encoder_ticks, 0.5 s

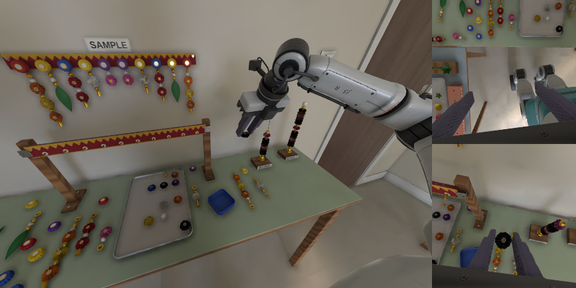R joints 105 66 -80 112 -98 91 -130, 514 -326 268, 50 -4 -87, -8 -100 -1, 35. L joints 1 129 44 116 -34 103 -132, 260 267 378, 0 0 -100, 0 -100 0, 128. Torso joints 303. Head -26 33. Camera 150 -38 511, 75 -36 -55, -43 -90 0
3240,2800,1142,3324,930,3079,569,35,2061,3510,2547,3364,1656,3224,551,128,303,1757,2428

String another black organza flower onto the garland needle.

3286,2793,1169,3109,901,3155,461,32,2060,3510,2546,3364,1655,3224,550,128,302,1759,2428
